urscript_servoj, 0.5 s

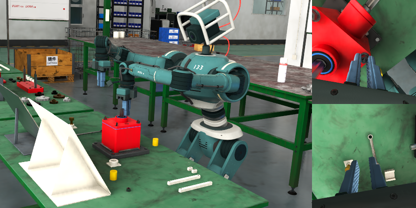R joints 99 62 -78 103 -80 108 -136, 432 -311 243, 0 1 -100, 0 100 1, 20. L joints 96 5 -90 84 96 -92 -162, 435 -51 156, -1 0 -100, -87 -49 0, 12. Torso joints 349. Base. Camera 1423 1581 654, -56 -80 -23, -82 56 6
servoj([1.7333, 1.0785, -1.3676, 1.7988, -1.4043, 1.8816, -2.3810]) # right
rq_move(209) # right
servoj([1.6718, 0.0958, -1.5686, 1.4709, 1.6749, -1.5987, -2.8256]) # left
rq_move(227) # left
set_torso([0.349])
set_base([0.000, 0.000, 0.0000])

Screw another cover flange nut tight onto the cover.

servoj([1.7335, 1.0791, -1.3675, 1.7999, -1.4041, 1.8815, -2.3805]) # right
servoj([1.6710, 0.1005, -1.5671, 1.4760, 1.6692, -1.5925, -2.8318]) # left
rq_move(193) # left
